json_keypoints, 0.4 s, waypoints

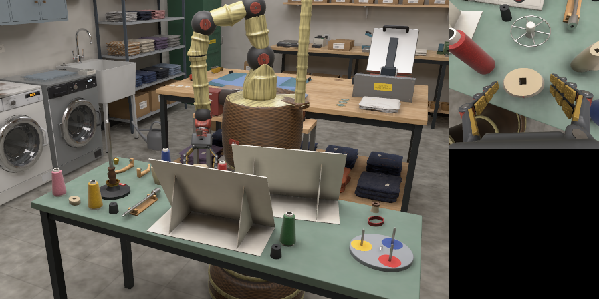R 369 -51 31, 43 38 -82, 66 -75 -1, 118. Base. Camera 1533 1287 805, -66 -67 -35, -71 70 1
{"arm": {"points": [317.1, -97.1, 129.3, 323.7, 0.9, 31.9, 414.1, -102.7, 30.9]}, "base": [0.0, 0.0, 0.000]}

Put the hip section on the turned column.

{"arm": {"points": [316.9, -97.2, 129.0, 335.9, -13.5, 31.5, 401.4, -88.4, 30.7]}}
